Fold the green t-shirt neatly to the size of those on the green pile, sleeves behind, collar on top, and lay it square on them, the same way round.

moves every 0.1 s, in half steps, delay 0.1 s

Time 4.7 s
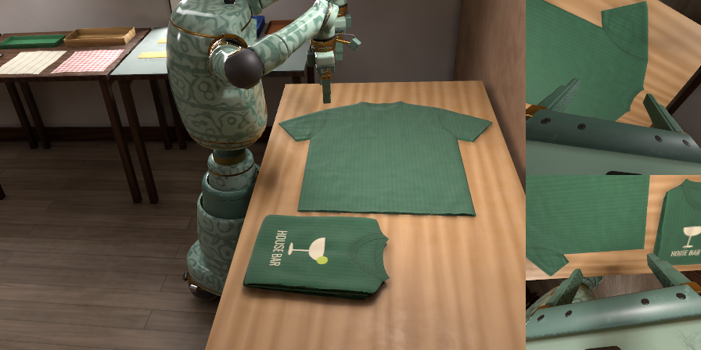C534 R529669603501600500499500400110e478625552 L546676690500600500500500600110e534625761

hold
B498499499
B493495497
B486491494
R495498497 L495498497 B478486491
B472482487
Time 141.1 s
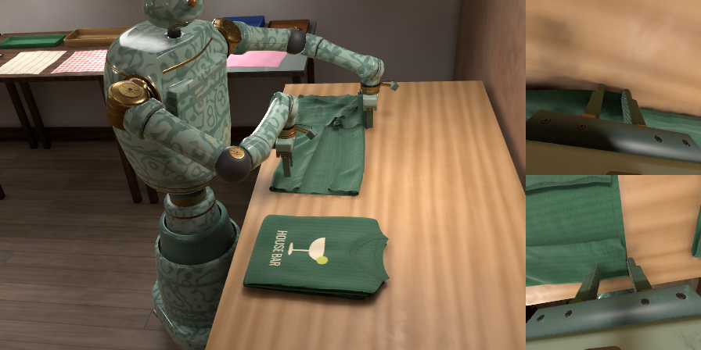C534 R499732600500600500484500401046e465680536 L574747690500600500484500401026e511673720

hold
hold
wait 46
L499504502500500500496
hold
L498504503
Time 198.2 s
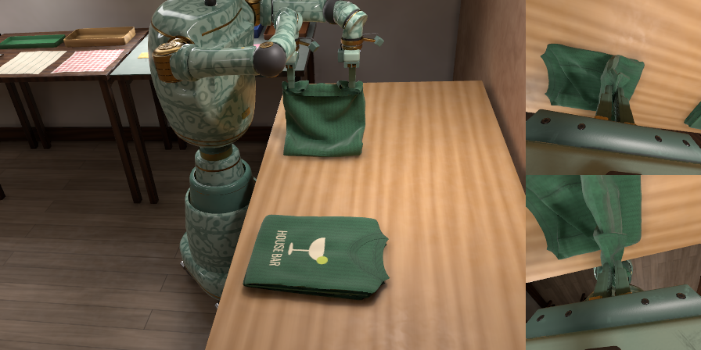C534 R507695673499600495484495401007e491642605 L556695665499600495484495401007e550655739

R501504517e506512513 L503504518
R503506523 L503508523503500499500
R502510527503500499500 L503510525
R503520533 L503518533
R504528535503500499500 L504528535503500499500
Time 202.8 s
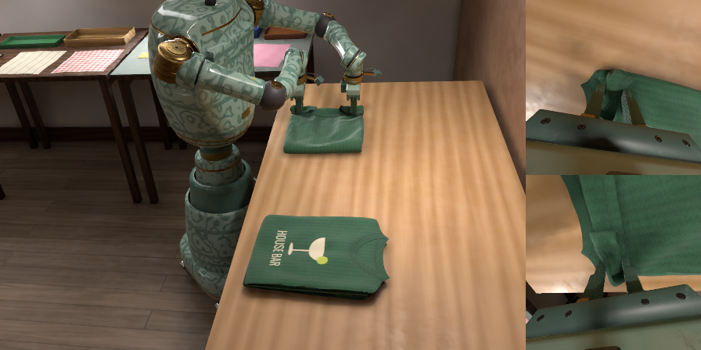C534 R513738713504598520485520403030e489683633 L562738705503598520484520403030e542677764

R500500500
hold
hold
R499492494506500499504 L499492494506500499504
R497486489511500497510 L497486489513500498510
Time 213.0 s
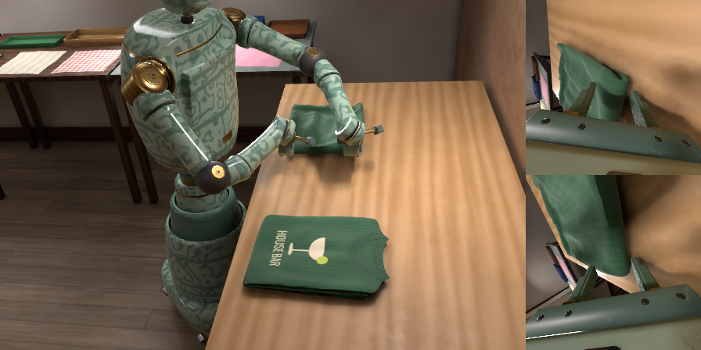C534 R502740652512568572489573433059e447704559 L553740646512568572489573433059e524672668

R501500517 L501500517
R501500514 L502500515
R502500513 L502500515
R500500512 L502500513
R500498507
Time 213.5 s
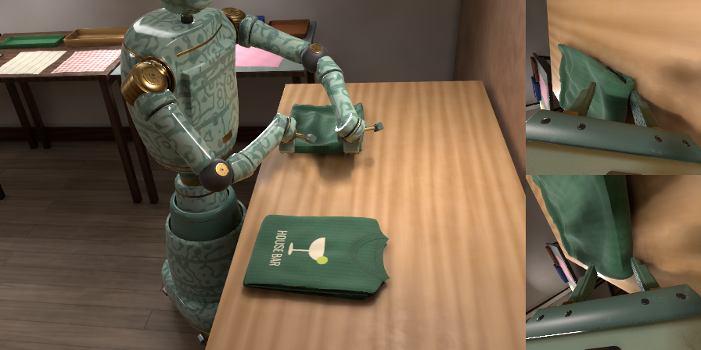C534 R503740656512568572489573432059e449704562 L554740650512569572489573432059e527671673

hold
L499500502
hold
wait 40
R498502499500500500494 L499502502502500501494
R498504499500500500487 L500506500502500501487
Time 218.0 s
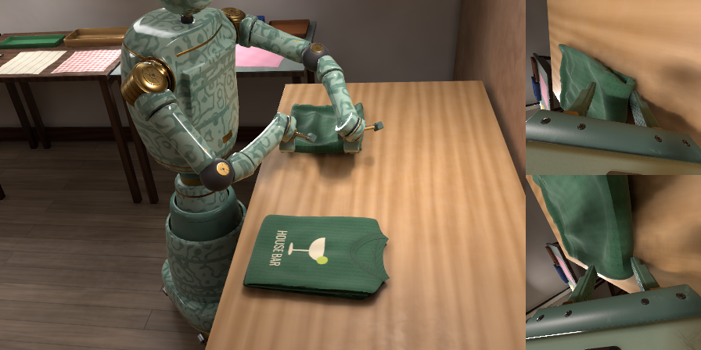C534 R503740657512568572489573433053e449704563 L554740651512568572489573433057e526671673

R498506499 L498508499
R498506499500500500493 L499504497500500500493
R498506499 L499504497
R499506497500500500493 L499504497498500499493
R499506497 L498504499
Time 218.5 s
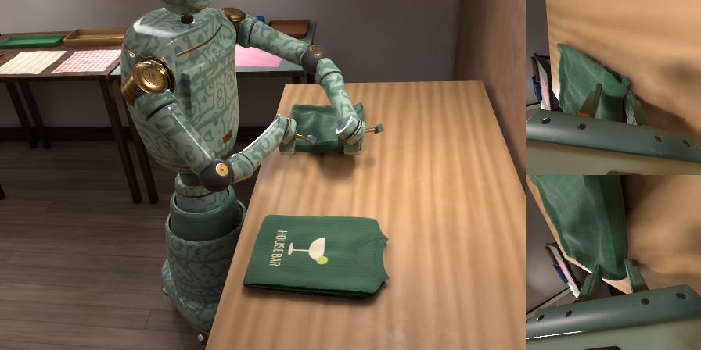C534 R503742656512568572489573432032e448705562 L554742650512568572489573433032e525672672

R498504499500500500492 L498506499500500500493
R498504499 L499506497
R499506497500500500495 L499506497501500498494
R499506497 L498504499
R500504500500500500493 L498504499500500500493
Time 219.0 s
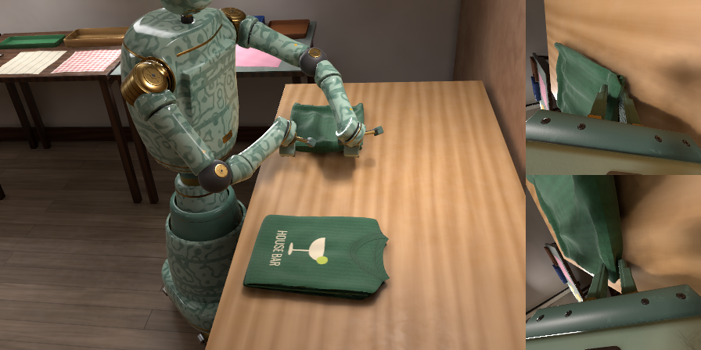C534 R503743656512568572489573433019e448705562 L554743650512568572489573433020e524674670

R500504500 L499504497
R498506499500500500494 L499504497500500500493
R499506497500500500494 L499504497500500500493
L498506499
hold
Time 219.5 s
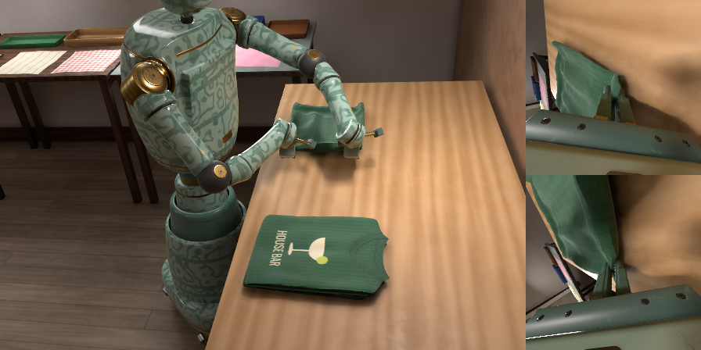C534 R503744655512568572489573433008e447706562 L554744649512568573489574433008e523675669

hold
hold
hold
R500502500
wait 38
R499496502497500501500 L500498500496500500500
R499492502 L500494500494500501500
R499490502497500501500 L499490502494500501500
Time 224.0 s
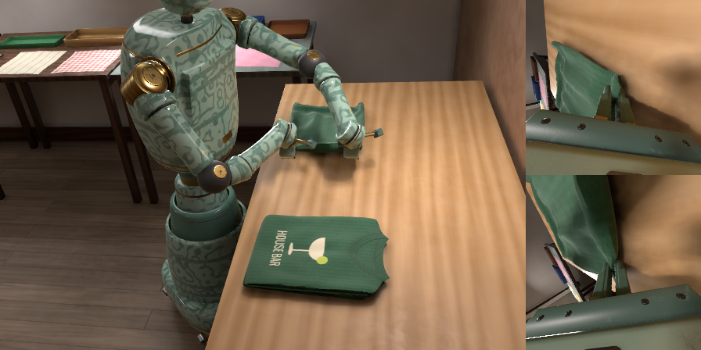C534 R503744655512569572489573432008e448705562 L554744649512568572489573432008e524674670

R499488502494500501500 L499488502494500501500
R501486503494500501500 L499486502494500501500
R501484503494500501500 L499486502494500501500
R499482502496500500500 L501484503496500500500
R499482502496500500500 L501480503494500501500
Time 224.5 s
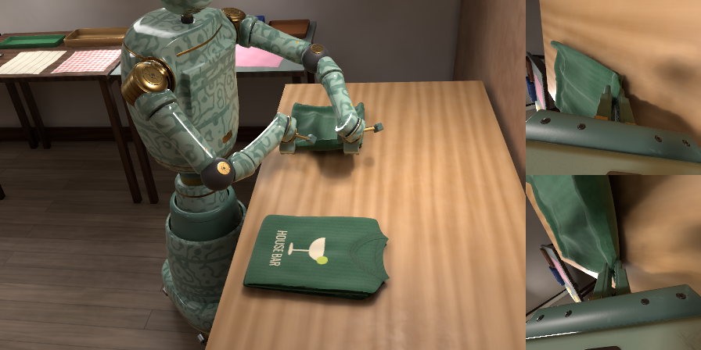C534 R503741656511571569488570429007e450703562 L554741649511571569488570430008e527671674

R499480502494500501500 L499478502494500501500
R498476503492500502500 L499476502493500500500
R498474503492498502500 L501474503493500500500
R501470503493498500500 L501472503492500502500
R500466504492500502500 L499466502492498502500
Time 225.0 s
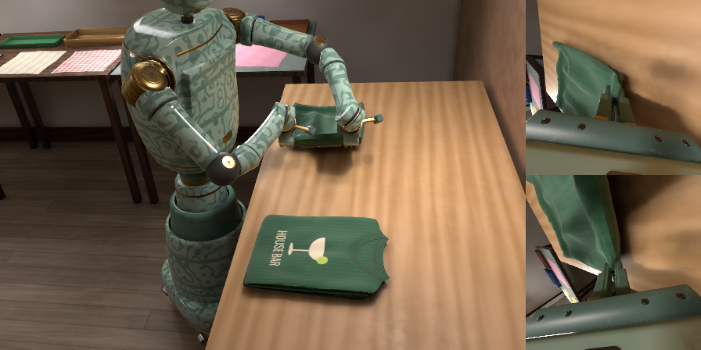C534 R503736656511576565488566425007e455699562 L554736650511575565488566426008e530666679

R498462503492500502500 L499464502492498502500
R499460502490500501500 L501460503492500502500
R499456502490500501500 L499456502492500502500
R500448504487500502500 L501448503487500502500
R500442504483500504500 L501442503485500502500
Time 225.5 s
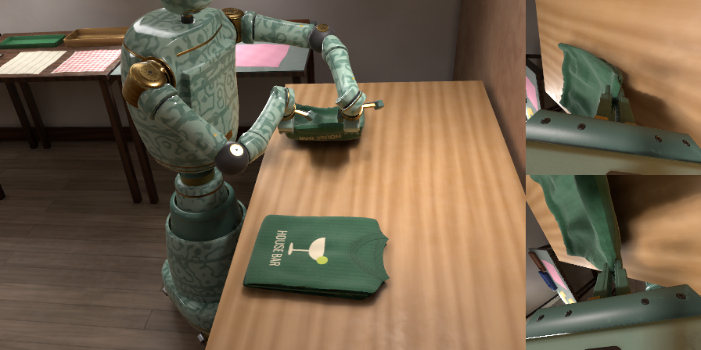C534 R503725657510580558487559421007e462691562 L554726650510580559487560421008e533659685

R499434506483498504500e546436517 L501436503483500504500
R500428504483498504500e542430519 L499430502483500504500
R498422503482500503500e543418522 L499422502482498503500
R498418503480500502500 L499418502482498503500
R500418504480500502500 L501418503482500503500
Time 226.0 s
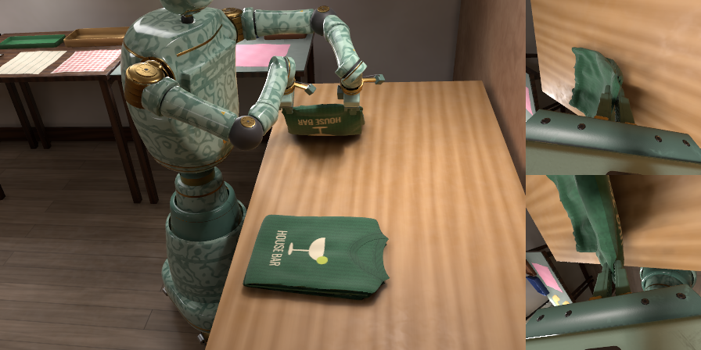C534 R503705658507589544486545412007e476668568 L554706651507589544486545412008e536645698

R501418503482500503500 L502420501482500503500
R500422500483500504500 L500422500483500504500
R500426500486500503500 L500426500488500504500
R503428499489500503500e505430522 L501428498489500503500
R503430499489500503500e503436523 L504430498490500501500
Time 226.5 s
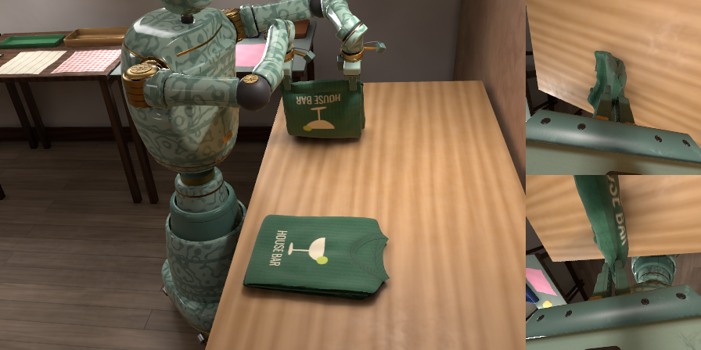C534 R504687658505595531485532406007e480648573 L555688651505595531485532406008e535635704

R503434499489500503500e500438523 L504434498490500501500
R503438499489500503500 L503438499489500503500
R503442499490500501500 L502442497489500503500
R503450499490500501500 L502448497490500501500
R502456497492500502500 L502456497493500500500
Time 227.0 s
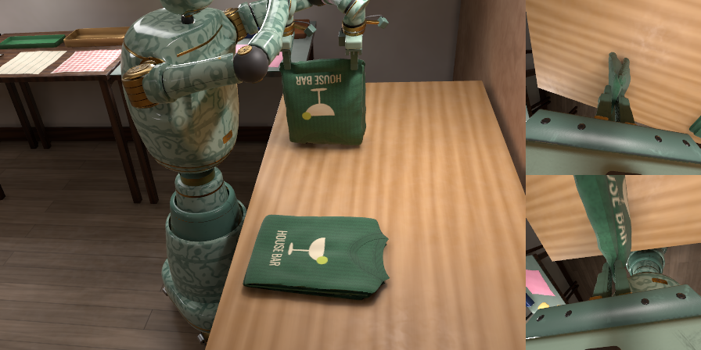C534 R505669658503597522484522404007e480632579 L556671650503598522484522404008e533627707

R504462498493500500500 L504462498494500501500
R504466498496500500500 L502466497494500501500
R503468499496500500500 L502466497
R501470498 L502470497496500500500e491476499
R501474498497500501500 L504474498
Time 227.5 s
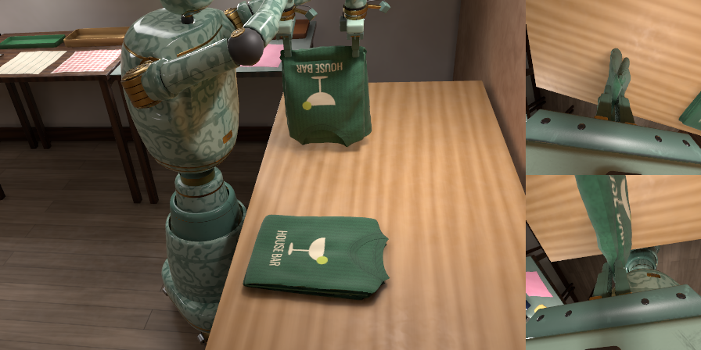C534 R506659658503599516484516403007e477621584 L557660649503599517484517403008e531620707

R502476497497500501500 L504476498497500501500
R504480498496500500500 L502478497497500501500
R504482498496500500500 L502480497496500500500
R501484498497500501500 L501484498
R501486498497500501500 L501486498497500501500
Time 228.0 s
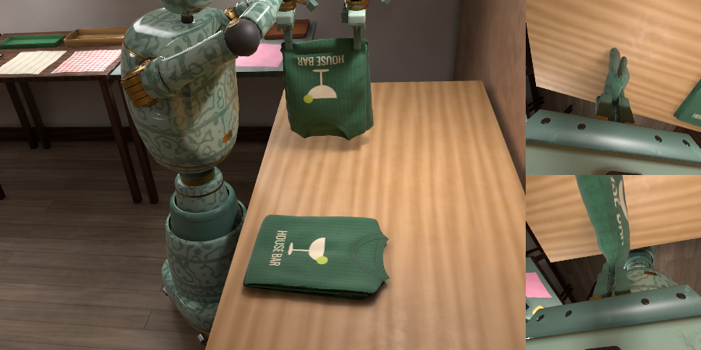C534 R507653657503599513484514402007e476617586 L558655649503599513484514402008e530617706

R501486498497500501500 L501486498497500501500
R501488498 L501488498
R501490498497500501500 L501490498497500501500
R501492498e500500504 L501490498
R501492498 L501492498
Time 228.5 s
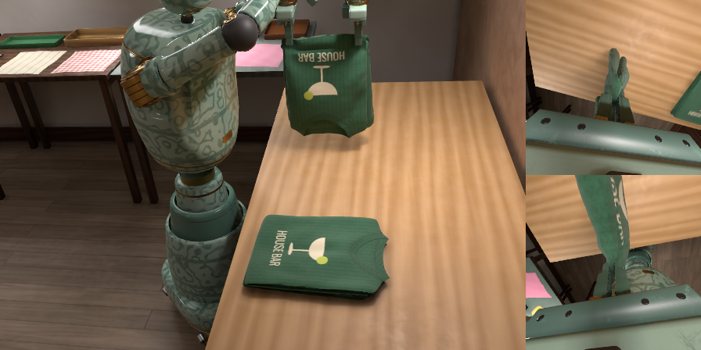C534 R507650656502599511484511402007e475615588 L558652648502599512484512402008e529616706

R501494498 L501492498498500499500
R499494497497500501500 L501494498
R498496499 L500496500497498501500
hold
hold
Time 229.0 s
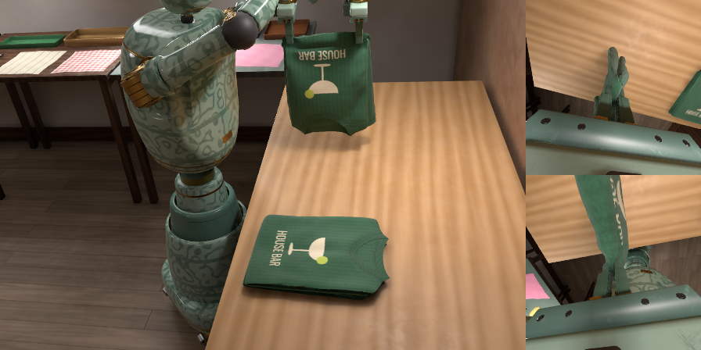C534 R508649656502599510484510402007e475614589 L559651648502599511484511402008e529616706

L498498499
hold
hold
R497498501
hold
hold
R497498501
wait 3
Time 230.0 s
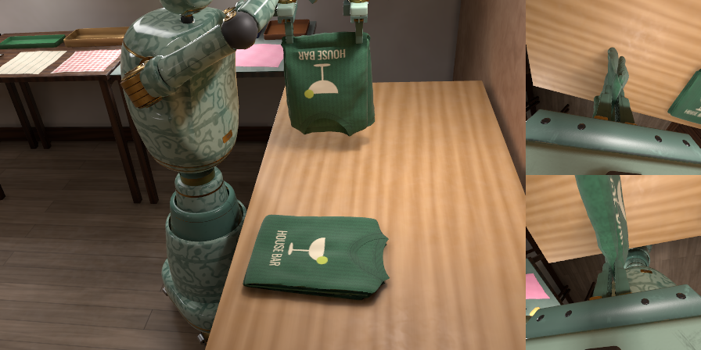C534 R508649656502599510484510402007e475614589 L559651648502599510485510402008e529616706

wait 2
R500498496500498500500 L501498498500498500500
R502498489500494500500 L504496498498496499500
R504496486500492500500 L506496499498494499500
R504496486497494501500 L506498499497492501500
R504496486497492501500 L506498499497492501500
R503498483497492501500 L508496498497492501500
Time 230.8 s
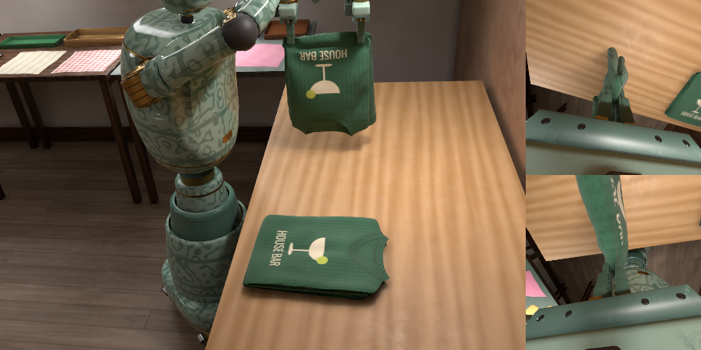C534 R509649653501600509489509401007e475614587 L560650647501600509489509401008e529616705

R506498478496490500500 L509496496497490501500
R509496475496490500500 L509498494496490500500
R510496473496488500500 L509498494496488500500
R512496470496488500500 L511496493494486499500
R514498466493486500500 L515496491494486499500
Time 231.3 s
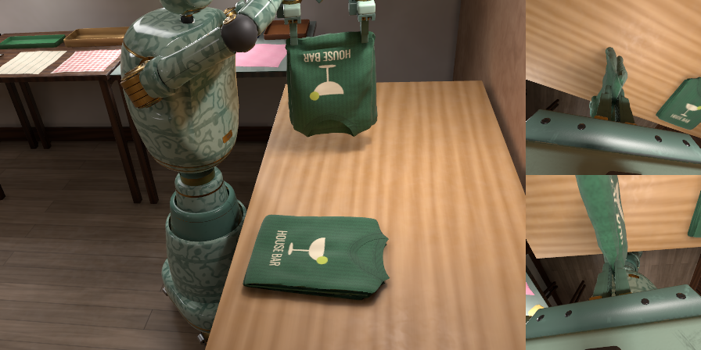C534 R511648647500600506499506400007e475615584 L563650646500600506499506400008e529616703

R515498460493484500500 L516496489493484500500
R518498455491482499500 L515498488491482499500
R521498450489480498500 L518498485489480498500
R525498445488478497500 L520498482488478497500
R529498438487476499500 L521498480486476496500
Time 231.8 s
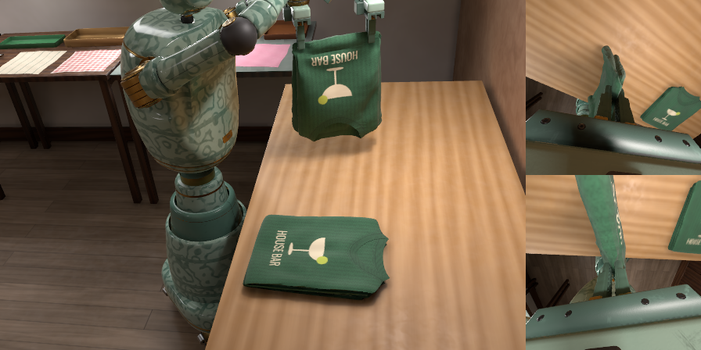C534 R516648637500600499513499401007e474615581 L567650643500600500513500401008e530617701

R534498429483474497500e493498481 L523498474484474495500
R540498424483472494500e491492480 L523498470483472494500
R543498418481472493500e490494478 L525498466481472493500
R545498415479470492500e494504475 L526498462479470492500
R550498411480470490500e498510473 L528498458479470489500
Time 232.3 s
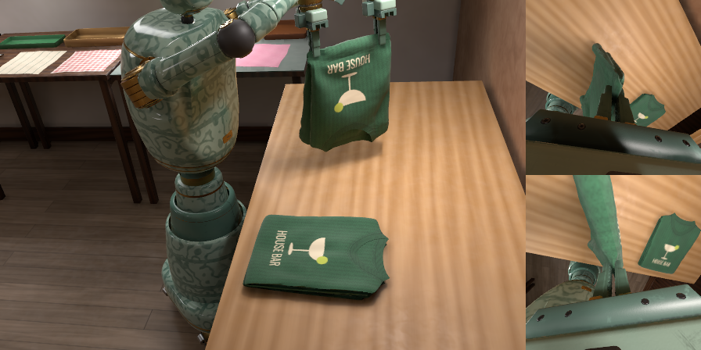C534 R525648617506599486536485408007e473615576 L573650636506599486536485408008e530619700

R554498409481470488500e498516468 L529498457479470489500
R558498406480470487500 L529498452480470487500
R562498407479470485500 L530498448481470486500
R564498408480470483500 L529498445481472486500
R563498409483472482500 L528498447482472484500
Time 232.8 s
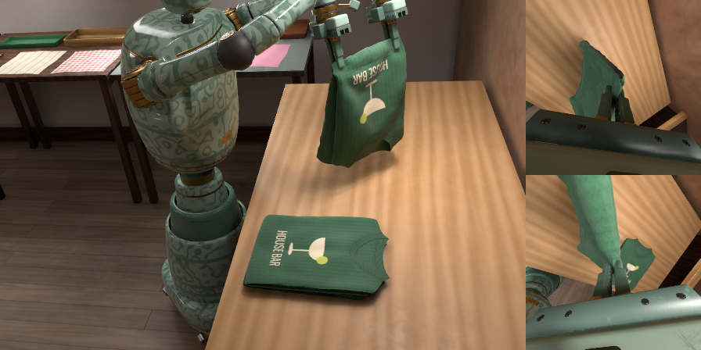C534 R542648591523593471558463427007e474624567 L582650623523593471558463427008e531621695

R559496416484476483500 L527498448483474482500
R556496424484478483500 L525496452484478483500e496498476
R552496431486478484500 L524498454488480485500e491494469
R550498434489480484500 L522498457488480485500e495498466
R548496440491482485500e499534490 L519498458490482487500
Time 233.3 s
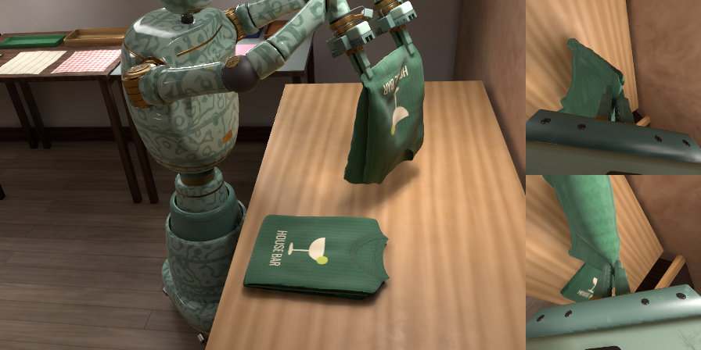C534 R556648570541585466566447447007e474635562 L589650609542584466565446447007e530622687

R544496447491484485500e501524491 L519498462490486487500
R540498454492486486500 L518498467491486488500
R536496456492488486500 L517498468492488490500
R533496462494490487500 L513496468494490491500
R530496467495490490500 L512498472495490490500
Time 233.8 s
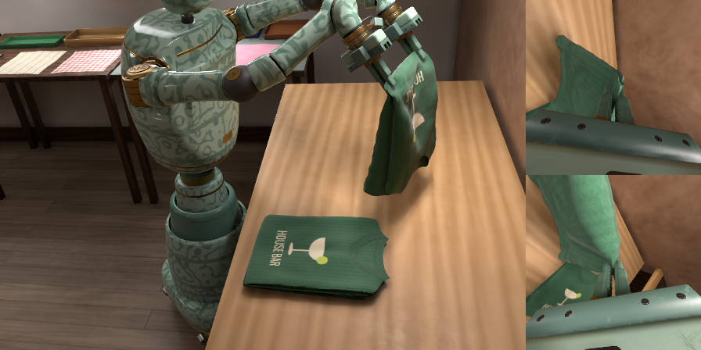C534 R566648557553578466566437459007e474638560 L594650601553578466566437459007e528623680

R527496472496492491500 L512498477495490490500
R525496475496492491500 L511498479495492492500
R522496476496492491500 L510498480497494493500
R519498477496494491500 L507498481497494493500
R518498478497496493500 L508496484495494492500
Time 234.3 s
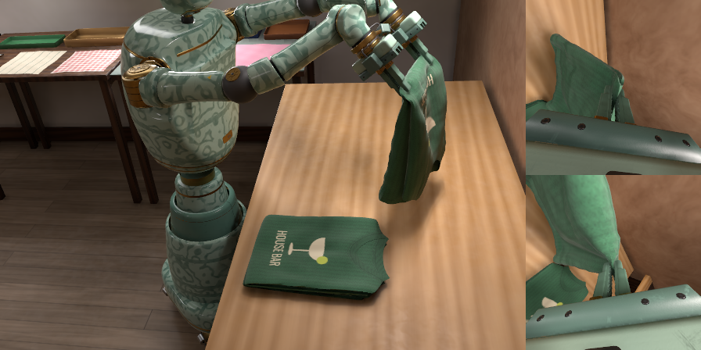C534 R574648548561572468564431467007e474638560 L598650594561572468564431466007e525625670

R516496482497496493500 L508496486497494493500
R508496491 L505498491
R500498496
L498498499498500499500
hold
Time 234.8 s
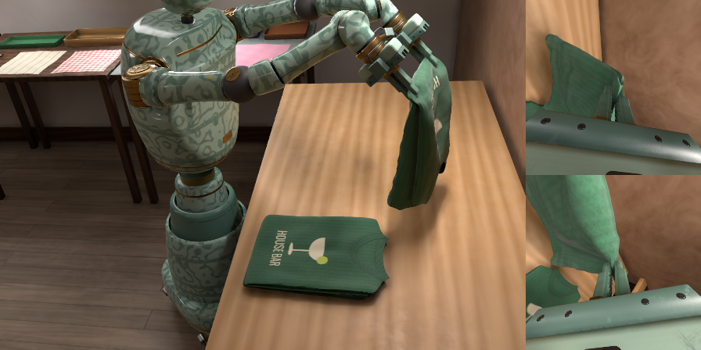C534 R576648544565569468562428469007e474638560 L599650591565570469563428469007e523626666

hold
hold
hold
hold
hold
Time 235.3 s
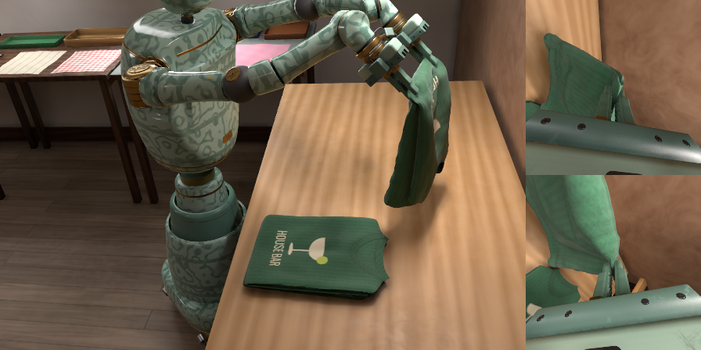C534 R576648544565569468562428469007e474638560 L599650591565569469562428470007e523626667

hold
hold
hold
hold
hold
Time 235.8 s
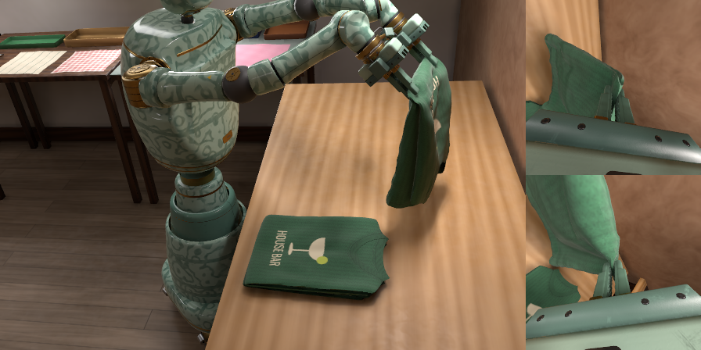C534 R576648545565569468562428469007e474638560 L599650591565569469562428470007e523626667

hold
hold
hold
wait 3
B500497501
B500491503
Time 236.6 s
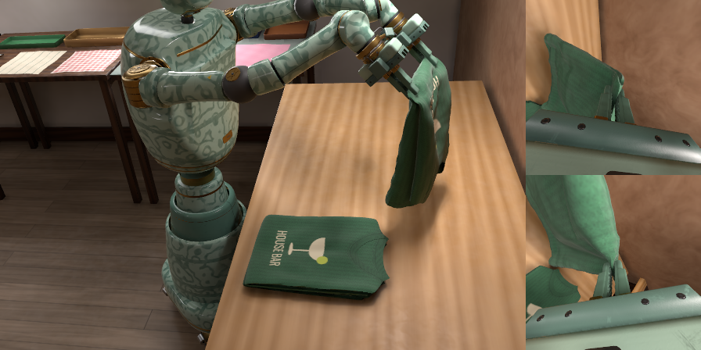C534 R577648545565569468562428470007e474638560 L599650591565569469563428470007e523626666

B499484506
B499477508
B498470510
B498464513
B498458515
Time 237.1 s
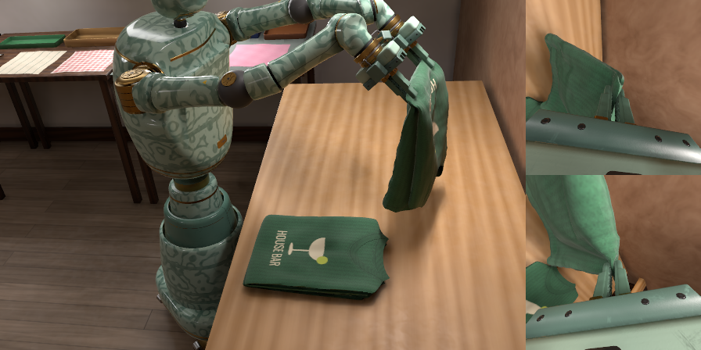C534 R574648538566569470563428472007e471638550 L595650585566569471563428472007e516626658

B498453516
B498448518
B498444520
B498441521
B498439521
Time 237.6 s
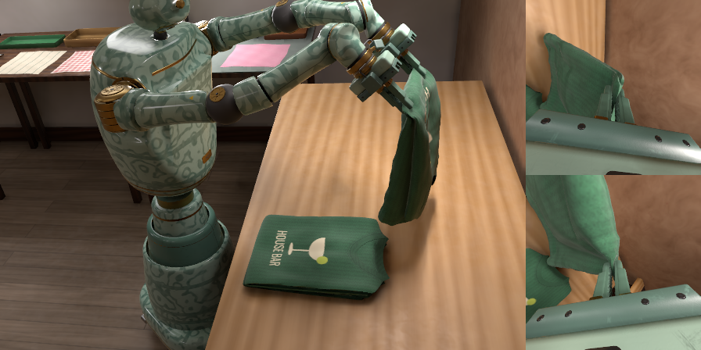C534 R569648526567569474565428475007e466638534 L588650574567569475565428476007e506626645

B498437522
B498436522
B497436522
B497436522
B498438522
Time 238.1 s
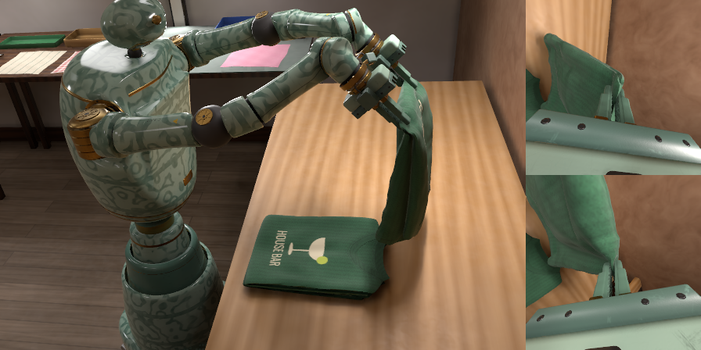C534 R563648507569569480567428481007e460638504 L578650557569569481567428481007e489626618

B498441521
B498444520
B498447518
B498452517
B498457515
